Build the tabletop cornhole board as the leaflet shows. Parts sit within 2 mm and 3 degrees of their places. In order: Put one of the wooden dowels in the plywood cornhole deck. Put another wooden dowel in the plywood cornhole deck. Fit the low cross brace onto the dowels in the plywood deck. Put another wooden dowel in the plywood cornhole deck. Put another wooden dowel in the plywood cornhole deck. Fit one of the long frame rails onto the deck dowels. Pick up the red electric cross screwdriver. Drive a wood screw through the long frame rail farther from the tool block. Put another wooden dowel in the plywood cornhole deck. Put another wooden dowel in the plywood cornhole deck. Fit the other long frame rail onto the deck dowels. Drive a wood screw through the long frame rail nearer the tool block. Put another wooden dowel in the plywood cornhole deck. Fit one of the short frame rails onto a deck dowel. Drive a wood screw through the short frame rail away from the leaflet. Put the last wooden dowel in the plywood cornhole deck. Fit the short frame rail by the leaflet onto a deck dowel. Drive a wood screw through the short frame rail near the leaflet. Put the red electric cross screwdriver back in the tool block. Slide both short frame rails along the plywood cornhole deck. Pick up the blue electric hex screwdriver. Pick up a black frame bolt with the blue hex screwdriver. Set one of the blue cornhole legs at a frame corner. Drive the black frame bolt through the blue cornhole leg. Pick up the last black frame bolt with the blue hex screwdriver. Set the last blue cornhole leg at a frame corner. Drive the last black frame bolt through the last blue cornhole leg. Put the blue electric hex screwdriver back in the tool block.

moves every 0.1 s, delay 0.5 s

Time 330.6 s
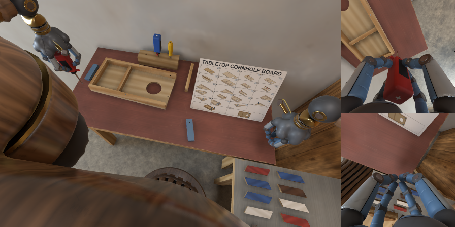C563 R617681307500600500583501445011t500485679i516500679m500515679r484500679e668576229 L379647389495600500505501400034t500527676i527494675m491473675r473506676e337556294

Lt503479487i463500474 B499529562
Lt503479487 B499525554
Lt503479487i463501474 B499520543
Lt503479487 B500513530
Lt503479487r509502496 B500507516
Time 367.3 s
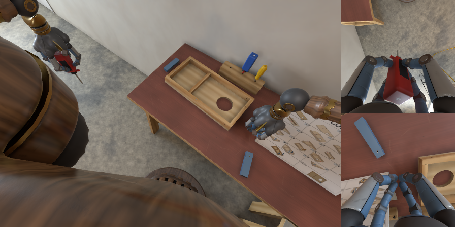C563 R605690321500600500513500599012t500485679i515500678m500516679r484500679e667575250 L380648389495600500505500400035t500527676i527495675m494472676r473505676e341556295

Lt503477486
Lt503477486 B500498497
Lt503477486 B500493487
Lt503477486 B500486473
Lt503477486 B500479459
Lt503477486 B499473447
Lt503477486 B499468439
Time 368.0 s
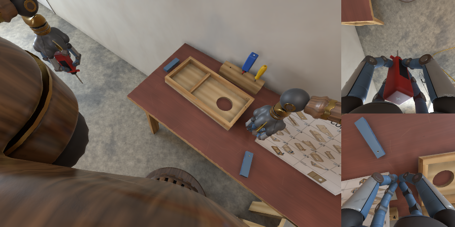C563 R605691321500600500513500599012t500485679i515500678m500516679r484500679e667575249 L380648389495600500505500400035t500527676i527495675m494472676r473505676e341556296

Lt503477486 B498465433
Lt503477486 B498464430
Lt503477486 B498465430
Lt503477486 B498467434
Lt503477486 B498470440
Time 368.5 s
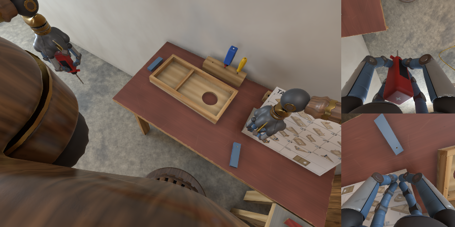C563 R606691321500600500513500599012t500485679i515500678m500516679r484500679e670575243 L381648389496600500505500400035t500527676i527495675m494472676r473505676e345556298

Lt503477486 B499475449
Lt503477486 B500480460
Lt503477486 B500487474
Lt503477486 B500494488
Lt503477486
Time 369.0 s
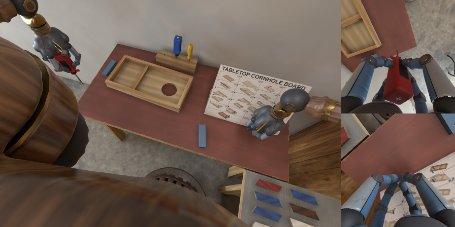C563 R605691321500600500513500599012t500485679i515500678m500516679r484500679e668575245 L379648389495600500505500400035t500527676i527495675m494472676r473505676e343556298

Lt503477486
Lt503477486
Lt503477486
Lt503477486
Lt503477486
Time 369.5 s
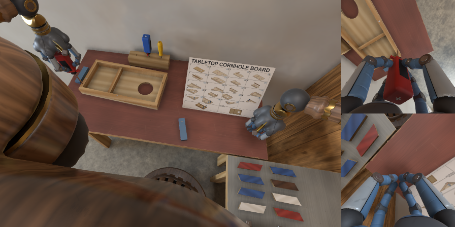C563 R604691321499600500513500599012t500485679i515500678m500516679r484500679e666575250 L379648389495600500505500400035t500527676i527495675m494472676r473505676e339556296

Lt503477486
Lt503477486
Lt503477486
L501498499t503477486
L514497501500502500500t503477486
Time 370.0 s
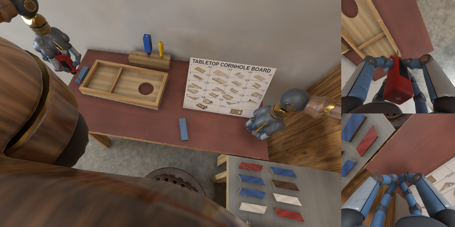C563 R605691321500600500513500599012t500485679i515500678m500516679r484500679e667575249 L380648389495600500505500400035t500527676i527495675m494472676r473505676e341556295

L529497505500505500500t503477486
L542498509500507500500t503477486
L550498511500508499500t503477486e510502534
L552498511500508499500t503477486e514501539
L552498510499508499500t503477486e515501539
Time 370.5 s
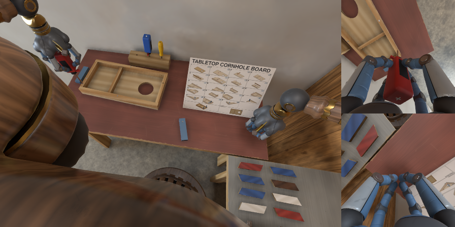C563 R605691321500600500513500599012t500485679i515500678m500516679r484500679e667575250 L380648389495600500505500400035t500527676i527495675m494472676r473505676e341556297

L553498510499509499500t503477486e517503540
L552497511500509499500t503477486e519504540
L552498511500508499500t503477486e522505541
L552498511500508499500t503477486e524504540
L552498511500509499500t503477486e526505540
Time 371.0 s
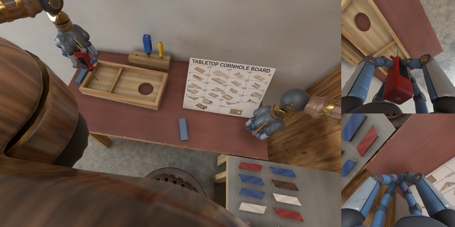C563 R605690321500600500513500599012t500485679i515500678m500516679r484500679e667575249 L405648395496600500491500400035t500527676i527495675m494472676r473505676e347557315

L553497511500509499500t503477486e529505539
L552497511500508498500t503477486e531504538
L552499511500508498500t503477486e532507536
L552496511501509499500t503477486e536504536
L552499510500509499500t503477486e538507535
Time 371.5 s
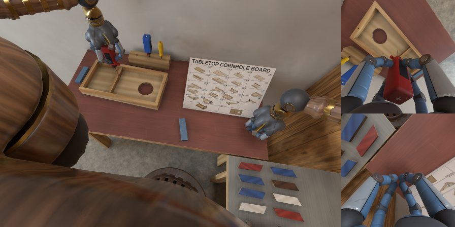C563 R605690321500600500513500599012t500485679i515500678m500516679r484500679e667574249 L434648402497600499474499403035t500527676i527495675m494472676r473505676e360559337

L552498511500508499500t503477486e539505532
L552497511500508499500t503477486e542503532
L552498511500508499500t503477486e543504529
L552497511501509499500t503477486e544505526
L552498511501509499500t503477486e545504524
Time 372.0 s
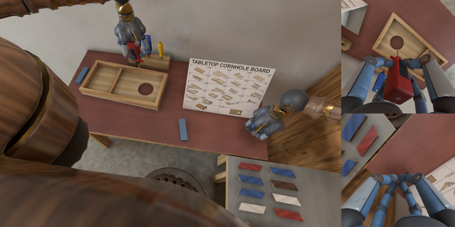C563 R605691321500600500513500599012t500485679i515500678m500516679r484500679e666575249 L466648409499600499457499410035t500527676i527495675m494472676r473505676e378562356

L551498511500508498500t503477486e547504522
L551499511500509498500t503477486e547505519
L551499511501510499500t503477486
L551502511501509499500t503477486
L551505511500509499500t503477486
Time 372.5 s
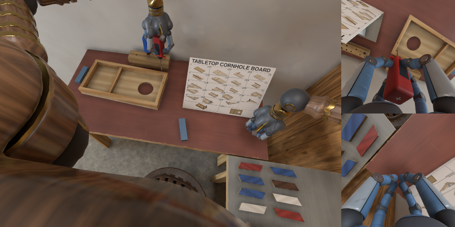C563 R605690321500600500513500599012t500485679i515500678m500516679r484500679e666575249 L493648415500600498444499417035t500527676i527495675m494472676r473505676e402563371

L550508511500508499500t503477486e554509509
L549511511501507498500t503477486e553510506
L548514511501507498500t503477486e554511503
L547517511501508499500t503477486
L546518511501509499500t503477486
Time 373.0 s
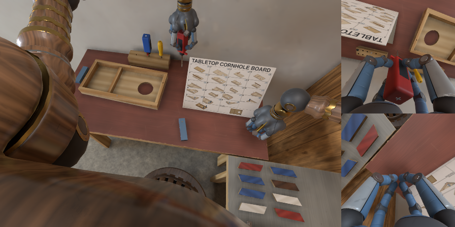C563 R604690320500600500513500599012t500485679i515500678m500516679r484500679e666575249 L522649422501600497430499428035t500527676i527495675m494472676r473505676e429567380

L544518510501509499500t503477486
L531519507501506499500t503477486
L515520503t503477486m517524486
L502513502502500499500t503477486i459505467m511524486r511502495e513507497
Lt503477486i463505472m509525486r512502495
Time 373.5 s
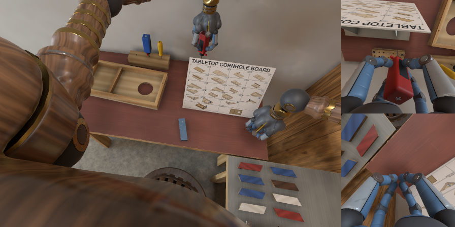C563 R604690320500600500513500599012t500485679i515500678m500516679r484500679e666575249 L550658428502600495420499440035t500527676i527495675m494472676r473505676e460573380

Lt503477486i465505474r513502494
L498498499t503477486
Lt503477486i464505473m509525486
Lt503477486r514502494
Lt503477486m508525485r514502493
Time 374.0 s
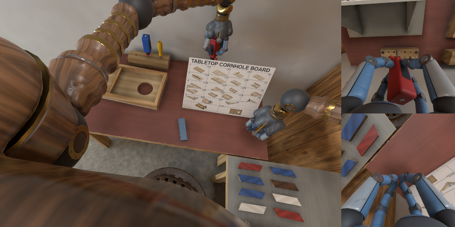C563 R604691320500600500513500599012t500485679i515500678m500516679r484500679e665575249 L562668431503600495416500446035t500527676i525496673m499472676r470506677e472578378

Lt503477486r515501493
Lt503477486m508525485
Lt503477486
Lt503477486m507525485
L497498499t503477486r516501492
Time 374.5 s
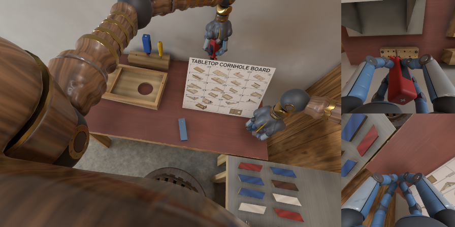C563 R604691320500600500513500599012t500485679i515500678m500516679r484500679e666575249 L562667431503600496416500446035t500527676i524496673m498472676r470506677e472578378

Lt503477486i464506473
Lt503477486m507525485r516500492
Lt503477486i465507474r517500492
Lt503477486m506525486
L499498498501500500500t503477486
L499498497504500502500t503477486r517499491
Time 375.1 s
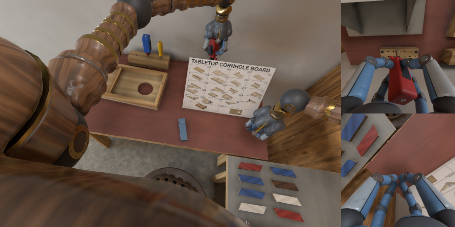C563 R604691320500600500513500599012t500485679i515500678m500516679r484500679e666575249 L561667431503600496416500446035t500527676i524495673m497472676r470507677e471578378

L499497496507501504500t503477486r518499491
R499499499 L500497495509501505500t503477486m506525485
L501497495510500505500t503477486m505525485
L501497496508500504500t503477486
L500498497505501503500t503477486r519498491
Lt503477486i465508474
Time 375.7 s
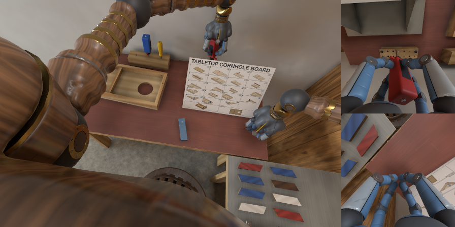C563 R604691320500600500513500599012t500485679i515500678m500516679r484500679e666575249 L561667431501600500416501446035t500527676i524495673m497472676r470507677e471577378

L498498499501500500500t503477486i465508475m505525486
Lt503477486i466508475m504525485r519498490
Lt503477486
Lt503477486r520497490
Lt503477486
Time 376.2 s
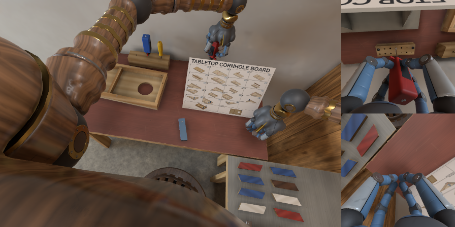C563 R604691320500600500513500599012t500485679i515500678m500516679r484500679e666575249 L562667429494599514415502448035t500527676i524495673m496472676r470507677e472574378

Lt503477486i466509475m504525486
Lt503477486m503525486
Lt503477486i466509476
L499500499500501500500t503477486r521497489
L499502499t503477486
L499504499499501501500t503477486r521496489
L499505499t503477486m502526485
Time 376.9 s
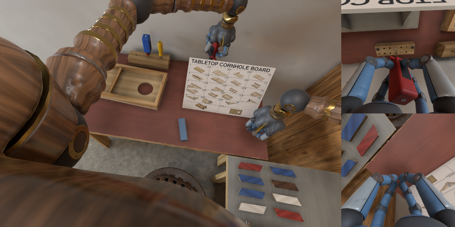C563 R604691320500600500513500599012t500485679i515500678m500516679r484500679e666575249 L562667429494599514415502448035t500527676i524495673m496472676r470507677e472574378

L499506499500500500500t503477486i467510476
L498504499t503477486
L498503498t503477486
Lt503477486r522495488
Lt503477486i467510477
Lt503477486m502525485
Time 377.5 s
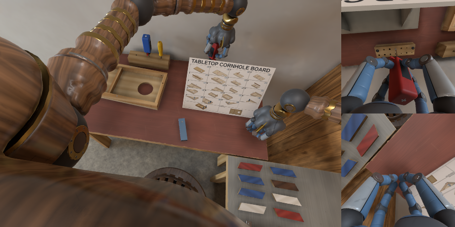C563 R604691320500600500513500599012t500485679i515500678m500516679r484500679e666575249 L562670430493599513414501449035t500527676i523495673m495472676r470507677e473576378

Lt503477486i468511477
L498493499t503477486i468511478e505496500
L498482499t503477486m502525486e503490501
L499473500t503477486i467511477m501525486r523494488e502486501
L498470499t503477486
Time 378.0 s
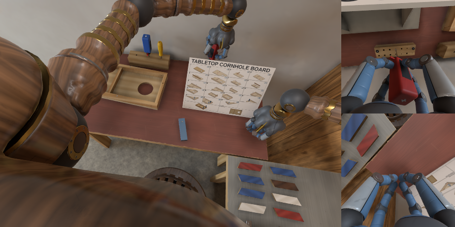C563 R604691321500600500513500599012t500485679i515500678m500516679r484500679e666575249 L562671430493599514414501449035t500527676i523495673m495472676r469507677e473577378

L494467500t503477486
L488465502500501500500t503477486i468511478
L475473507500504500500t503477486e481488504
L460488512500506500500t503477486e467493504
L450497512500506500500t503477486i468512477m500526485e460497504
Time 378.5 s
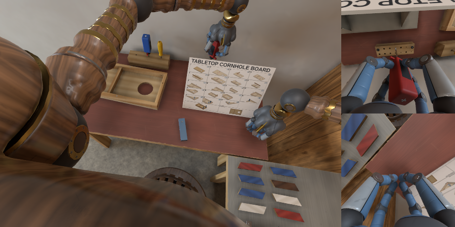C563 R604690320500600500513500599012t500485679i515500678m500516679r484500679e666575249 L562663429493599514414501449035t500527676i523495673m495472675r469507677e472570379

L448500508500507500500t503477486r524493487e456500502
L450500499500507500500t503477486e455499500
L452498489499507500500t503477486e452497497
L454498480499508500500t503477486i468512478e453498496
L456500473500508500500t503477486e455497493
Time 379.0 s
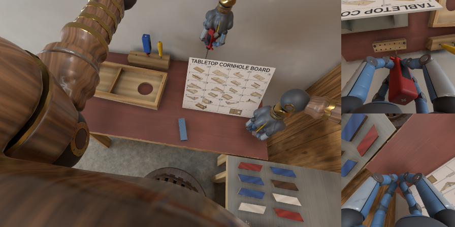C563 R604691320499600500513500599012t500485679i515500678m500516679r484500679e665576249 L549652434494599515411501455035t500527676i523495673m495472675r469507677e455565381

L459499470500507500500t503477486e457497491
L460499469499507500500t503477486e459498489
L460500469499507500500t503477486i468513478m499526485r525492486e460497487
L459501469499507501500t503477486e461495485
L460500469499507501500t503477486e461495483
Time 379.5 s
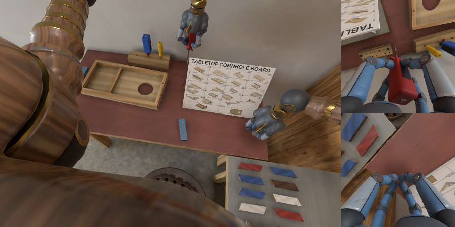C563 R604691320500600500513500599012t500485679i515500678m500516679r484500679e666575249 L520652427497599516405502470035t500527676i523495673m495472675r469507677e426561379

L462500469499507500500t504477486i469513478e464497482
L471505476499505500500t504477486
L483512486t504477486i469513479
L494510494t504477486
L499504498t504477486
